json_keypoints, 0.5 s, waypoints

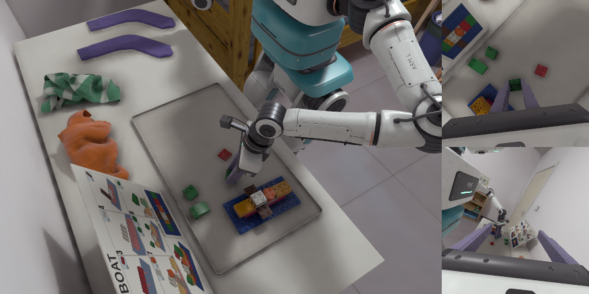R 347 -195 396, 21 97 -7, 91 -17 38, 128. L 422 286 38, 24 -18 -95, -60 -80 0, 30. Base. Camera 668 667 814, -28 -50 -82, -88 48 0
{"right": {"points": [321.4, -311.6, 404.1, 279.4, -182.0, 367.9, 414.2, -207.3, 423.5]}, "left": {"points": [393.3, 307.5, 152.5, 407.0, 266.1, 37.9, 437.3, 306.1, 38.0]}, "base": [0.0, 0.0, 0.000]}

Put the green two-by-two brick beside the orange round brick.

{"right": {"points": [321.3, -311.5, 404.3, 279.3, -181.9, 368.1, 414.1, -207.2, 423.7]}, "left": {"points": [352.1, 340.4, 209.1, 380.0, 317.1, 94.3, 387.9, 335.4, 94.3]}}
